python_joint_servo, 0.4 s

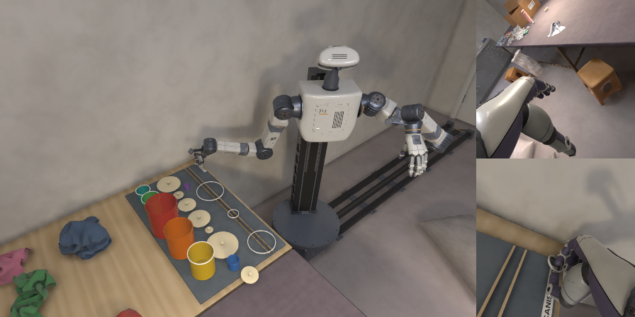R joints -16 10 82 103 -17 -94 75, -27 -687 12, 6 -13 -99, -91 -42 0, 6, tips 17 32 106, 18 63 108, 6 43 74, -10 40 66, -21 39 59. L joints 55 53 -23 135 64 -113 53, 441 250 342, 0 0 -100, -100 0 0, 96, tips 15 12 123, 21 -106 124, 4 -106 125, -13 -107 122, -28 -104 102. Torso joints 680. Base. Camera 1499 -494 1253, -78 2 -62, 4 100 -2
right.servo_j([-0.281, 0.180, 1.436, 1.794, -0.291, -1.633, 1.310])
right.gripper.move(0.006)
right.move_thumb(0.017, 0.032, 0.106)
right.move_index(0.018, 0.063, 0.108)
right.move_middle(0.006, 0.043, 0.074)
right.move_ring(-0.010, 0.040, 0.066)
right.move_little(-0.021, 0.039, 0.059)
left.servo_j([0.966, 0.929, -0.406, 2.359, 1.110, -1.976, 0.927])
left.gripper.move(0.096)
left.move_thumb(0.015, 0.012, 0.123)
left.move_index(0.021, -0.106, 0.124)
left.move_middle(0.004, -0.106, 0.125)
left.move_ring(-0.013, -0.107, 0.122)
left.move_little(-0.028, -0.104, 0.102)
torso.move(0.680)
base.move(0.000, 0.000, 0.000)

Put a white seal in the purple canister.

right.servo_j([-0.281, 0.179, 1.435, 1.789, -0.292, -1.626, 1.313])
right.gripper.move(0.000)
right.move_thumb(0.017, 0.037, 0.106)
right.move_index(0.018, 0.057, 0.108)
right.move_middle(0.006, 0.044, 0.075)
